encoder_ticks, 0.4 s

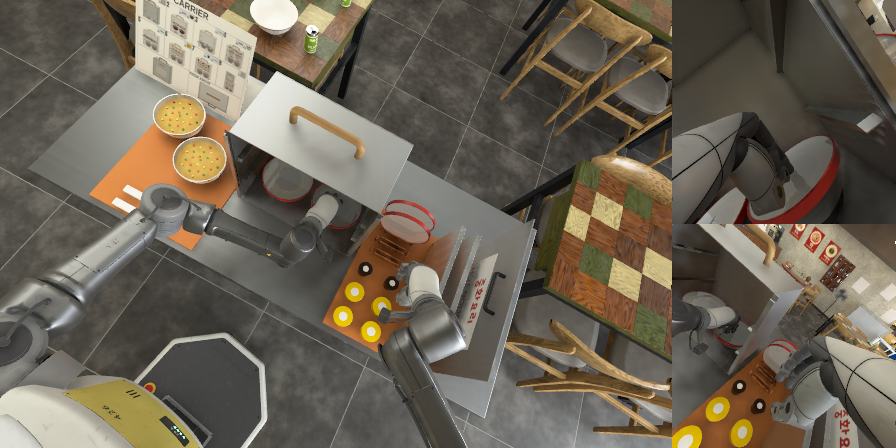R joints 79 78 -70 123 71 -60 50, 633 -241 308, 1 0 -100, 93 36 0, 28, tips 15 29 134, 26 73 135, 7 73 135, -11 44 71. L joints 60 26 -80 83 -6 -72 100, 781 29 94, 51 5 -86, -85 -10 -51, 0, tips 22 -48 87, 19 -48 133, 7 -47 80, -11 -44 71. Torso joints 748. Base. Camera 356 -91 1077, 36 8 -93, 60 -78 17
2946,2930,1252,3450,2857,1363,2618,28,15,29,134,26,73,135,7,73,135,-11,44,71,2730,2345,1138,2989,1985,1230,3188,0,22,-48,87,19,-48,133,7,-47,80,-11,-44,71,748,0,0,2048

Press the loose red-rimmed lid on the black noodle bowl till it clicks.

2947,2926,1251,3443,2860,1364,2614,28,15,29,134,26,73,136,7,73,135,-11,44,71,2730,2335,1135,2949,1993,1259,3188,0,22,-48,87,20,-47,133,7,-47,80,-10,-43,72,748,0,0,2048
